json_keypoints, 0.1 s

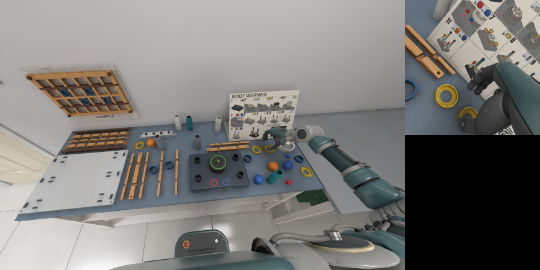R 520 -417 112, 0 3 -100, 97 26 0, 46, tips 15 17 124, 24 77 125, 6 77 125, -10 41 66, -21 39 59. Base. Camera 128 -13 727, 62 -5 -78, -9 -100 0
{"arm": {"points": [520.2, -421.1, 232.0, 487.9, -425.6, 112.0, 551.3, -408.8, 112.2], "thumb": [15.2, 16.7, 124.4], "index": [23.5, 77.4, 125.2], "middle": [5.9, 77.1, 125.0], "ring": [-9.7, 40.6, 65.7], "little": [-21.0, 38.6, 59.2]}, "base": [0.0, 0.0, 0.000]}

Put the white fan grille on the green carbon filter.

{"arm": {"points": [532.9, -473.0, 224.2, 500.7, -476.8, 104.0, 566.0, -465.6, 104.4], "thumb": [15.1, 16.9, 124.3], "index": [23.5, 77.5, 125.2], "middle": [5.9, 76.5, 125.0], "ring": [-9.8, 40.9, 65.8], "little": [-21.5, 38.7, 58.8]}, "base": [-0.1, -0.1, 0.000]}
